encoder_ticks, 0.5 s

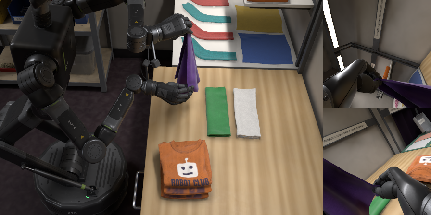R joints 36 21 -46 115 -30 -73 131, 581 -88 973, 83 48 -27, 53 -83 15, 0, tips 15 42 125, 22 53 126, 3 49 126, -13 47 122, -28 48 110. L joints 117 -4 -96 82 28 -115 61, 565 -5 1188, 49 69 -53, -78 6 -63, 0, tips 16 -42 124, 22 -51 126, 3 -46 125, -13 -47 122, -28 -49 109. Torso joints 249. Base. Camera 514 -1153 2009, -3 68 -74, 100 4 0
2458,2282,1528,3356,1703,1221,3534,0,15,42,125,22,53,126,3,49,126,-13,47,122,-28,48,110,3381,1997,957,2981,2369,735,2743,0,16,-42,124,22,-51,126,3,-46,125,-13,-47,122,-28,-49,109,249,0,0,2048

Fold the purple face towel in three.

2516,2386,1520,3462,1866,1171,3350,0,22,88,96,19,27,112,6,34,117,-13,47,122,-28,48,110,3414,2118,989,3146,2473,757,2825,0,22,-83,97,18,-23,110,6,-34,118,-13,-47,122,-28,-49,109,248,0,0,2048
